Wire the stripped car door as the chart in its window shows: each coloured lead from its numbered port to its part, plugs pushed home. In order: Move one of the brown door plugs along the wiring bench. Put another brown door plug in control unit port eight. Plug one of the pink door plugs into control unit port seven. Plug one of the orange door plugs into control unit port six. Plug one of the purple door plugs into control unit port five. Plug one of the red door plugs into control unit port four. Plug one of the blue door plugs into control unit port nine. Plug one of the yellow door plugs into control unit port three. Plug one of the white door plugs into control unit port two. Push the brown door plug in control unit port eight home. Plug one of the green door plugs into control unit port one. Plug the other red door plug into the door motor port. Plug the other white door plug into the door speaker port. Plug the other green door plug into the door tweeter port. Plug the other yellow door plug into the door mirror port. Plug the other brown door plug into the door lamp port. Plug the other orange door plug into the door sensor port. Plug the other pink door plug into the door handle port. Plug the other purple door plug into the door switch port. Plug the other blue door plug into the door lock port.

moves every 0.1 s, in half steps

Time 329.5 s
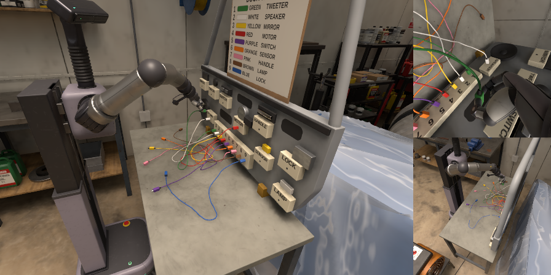C529 R498605513569569479495534594004t515527591i515549592m506538552r492535547e456542432

R468468630491464498500e498514596
R472466629491466498500e496520596
R479464625493466498500e494526595
R486464620493470498500e490532594
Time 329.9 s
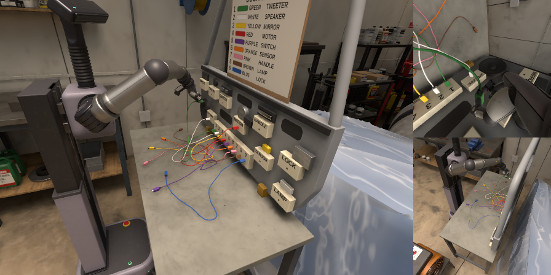C529 R493600535573568489477539589004t515527591i515549592m506538552r492535547e455545449

R498472604495474497500
R513482588497480497500
R531496564499486498500
R542506543
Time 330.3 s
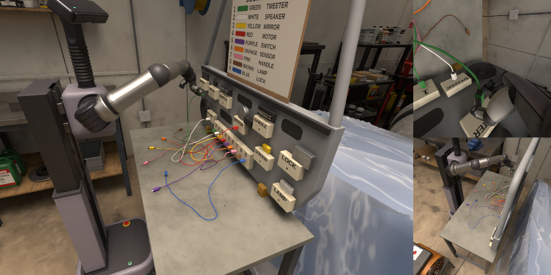C529 R495596551574567497466542584004t515527591i515549592m506538552r492535547e454551463

R542510524
R533508514
R519504508
R507500504499500498500
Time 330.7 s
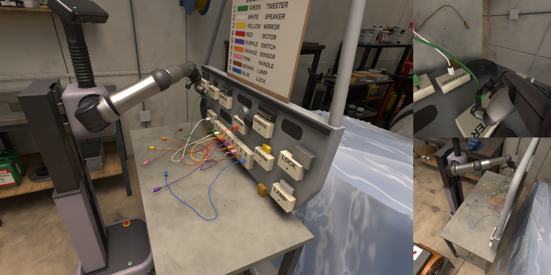C529 R501598555574567498465542584004t515527591i515549592m506538552r492535547e453557468

hold
hold
R498498499
hold
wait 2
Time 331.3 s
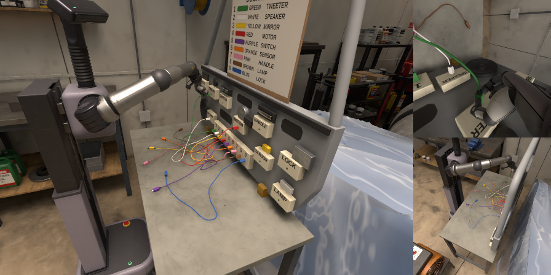C529 R502598555575566498465542584004t515527591i515549592m506538552r492535547e453557468

R501498504499500502500
R503498505498500507500
R506498507
R508498506
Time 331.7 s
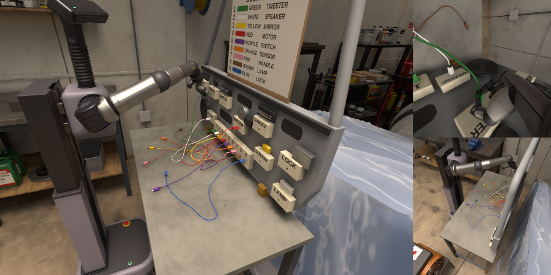C529 R503598556573569497464542583004t515527591i515549592m506538552r492535547e452558471

R509498504
R507498504
R505498503
R505498503
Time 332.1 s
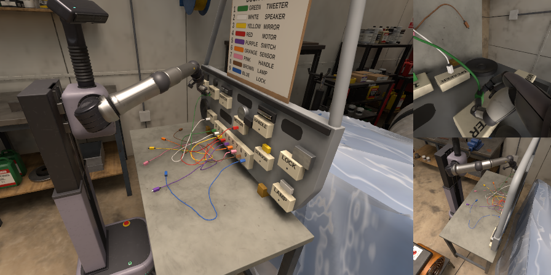C529 R504598556573569497464542583004t515527591i515549592m506538552r492535547e452560473

hold
hold
hold
R509498502
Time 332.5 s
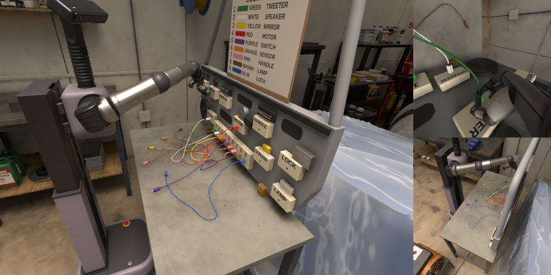C529 R504598557573569497464542583004t515527591i515549592m506538552r492535547e451561473

R513498503
R519498503
R523498502
R526500504
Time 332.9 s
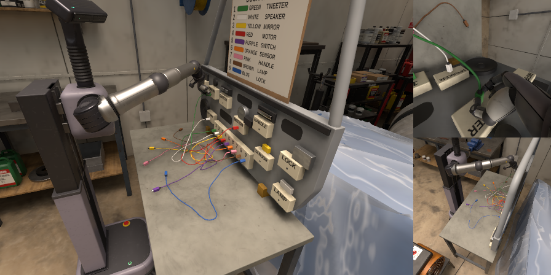C529 R505598557573569497463542583004t517527591i516549592m506538552r492535547e450562475

R528502503
R527502501
hold
hold
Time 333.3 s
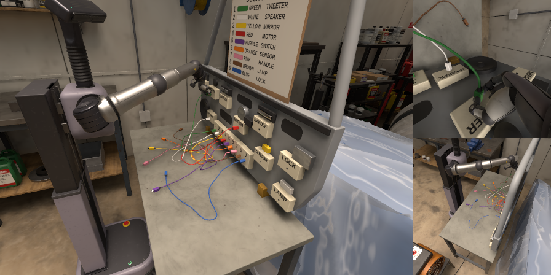C529 R506597558573569497463542583004t518527590i515549592m506538552r492535547e448565479

Rt498522486r500501500
R518504497
hold
hold
R518504497
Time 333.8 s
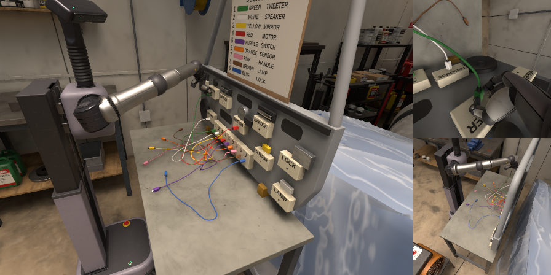C529 R507597558573569498463542583004t518527590i515549592m506538552r492536547e448565479

R522506496
hold
hold
Rt500522486
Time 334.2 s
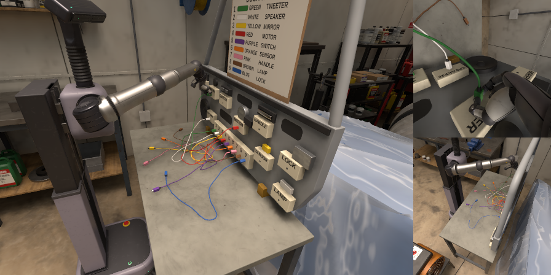C529 R507597558573568498463542583004t518527590i515549592m506538552r491536547e447566480

hold
hold
R510502497t499512494i502488493
R500498500t499500500i500499500
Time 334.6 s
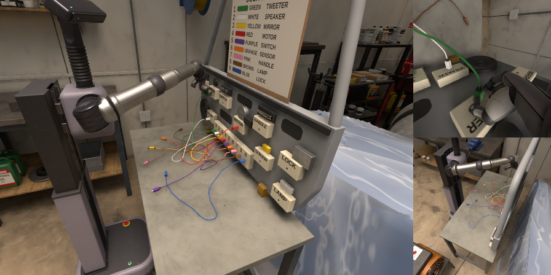C529 R507597558573568498463542583004t518527590i516549592m506538552r491536547e447566480

R492492500499504502500t500498500i499501500
R485482500t500497500i499503500
R468466498t500496500i499504500
R448454493t499493500i499509499m500499502r500499502
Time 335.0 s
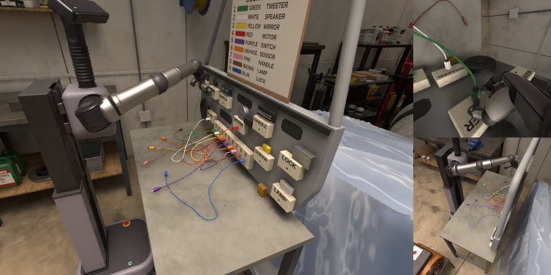C529 R506595558573569497464542583009t518524590i515551592m506538552r492536547e448562477

R433448482t497495500m500499506r500499504e513442449
R430452477t497498500m500498506r500499504
R440464477m500499506r500499505
R456474483t498501500m500500504r500499504
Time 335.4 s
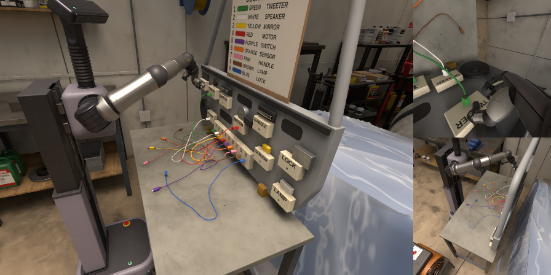C529 R495588555573568497464542583016t515519591i514559591m506536559r492534552e450552469

R473486491m500501503r500499504
R486494495
hold
hold
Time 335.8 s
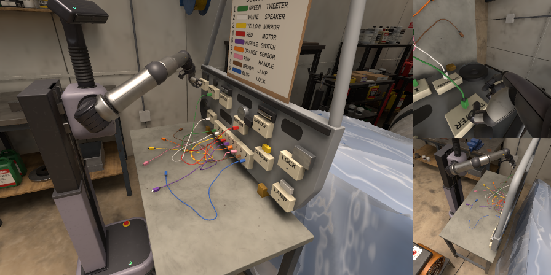C529 R492586554573569497464542583016t514520590i514559591m506537562r492533555e450550467

hold
hold
B496502503
B487509510
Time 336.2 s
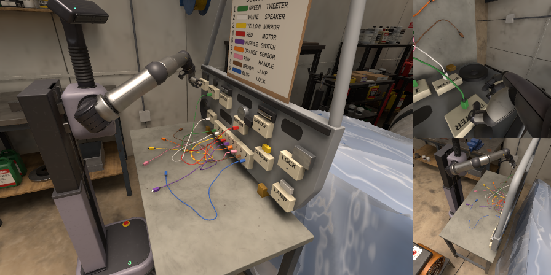C529 R491586555572569497463542583016t514520590i514559591m506537562r492533556e450550467

B474518519
B462526527
B456529531
B457528530
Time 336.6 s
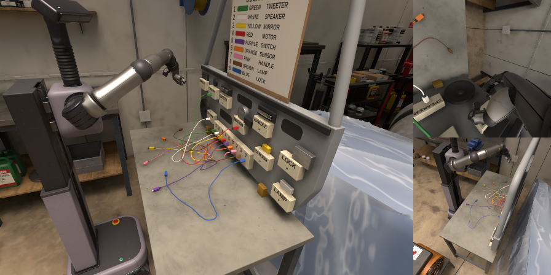C529 R463586568573568503457542580016t514520590i514559591m506537562r492533556e433549476

B465523525
B477515517
B491508509
B502510513
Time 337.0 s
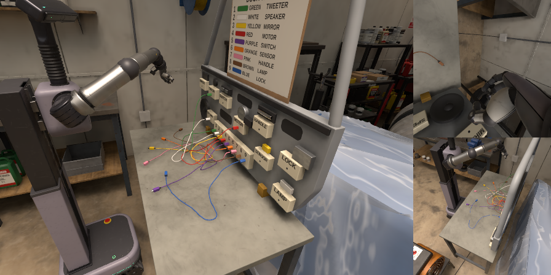C529 R449586574573568506454542578016t514520590i514559591m506537562r492533556e419550482

B510521527
B513535544
B516547558
B517555567
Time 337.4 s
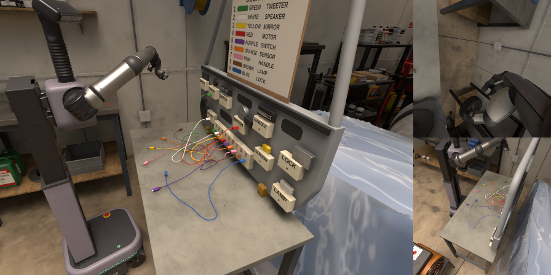C529 R431586604571569516443542571016t514520590i514559591m506537562r492533556e414550505

B518558570
B517555568
B516549562
B513540551
